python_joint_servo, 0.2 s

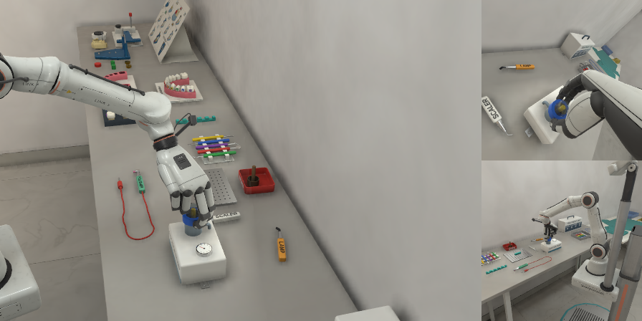R joints 0 14 108 -63 71 85, 596 -129 128, 1 0 -100, 13 -99 0, 48, tips 23 31 177, 34 101 178, 8 100 178, -14 60 80, -31 59 72. Torso joints 503. Base. Camera 40 -1182 1028, 47 71 -52, 84 -54 3
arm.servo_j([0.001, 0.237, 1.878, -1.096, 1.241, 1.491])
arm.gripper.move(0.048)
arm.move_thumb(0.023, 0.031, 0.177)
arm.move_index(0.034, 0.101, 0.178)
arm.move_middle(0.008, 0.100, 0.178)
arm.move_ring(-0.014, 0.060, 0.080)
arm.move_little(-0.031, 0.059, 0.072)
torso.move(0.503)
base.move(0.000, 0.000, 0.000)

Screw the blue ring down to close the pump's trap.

arm.servo_j([-0.005, 0.392, 1.660, -1.109, 1.623, 1.623])
arm.gripper.move(0.033)
arm.move_thumb(0.024, 0.069, 0.165)
arm.move_index(0.031, 0.082, 0.173)
arm.move_middle(0.008, 0.082, 0.172)
arm.move_ring(-0.014, 0.061, 0.079)
arm.move_little(-0.030, 0.059, 0.072)
